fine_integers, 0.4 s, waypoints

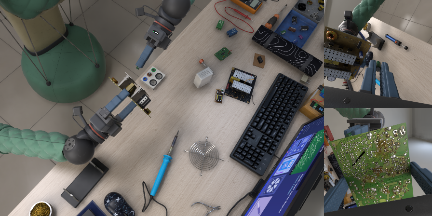R 835 -147 274, 3 96 29, -1 -29 96, 108. L 763 -32 258, 11 -83 -55, -24 51 -82, 9. Base. Camera 1111 -373 1036, -23 33 -92, 72 69 7
83494,-14677,27418,293,18592,25070,10813,76274,-3185,25800,4114,-27214,14864,890,0,0,0

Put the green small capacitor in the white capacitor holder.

83540,-14670,27438,291,18541,25107,9806,73765,3666,15859,11038,-28570,6903,686,-3,5,4
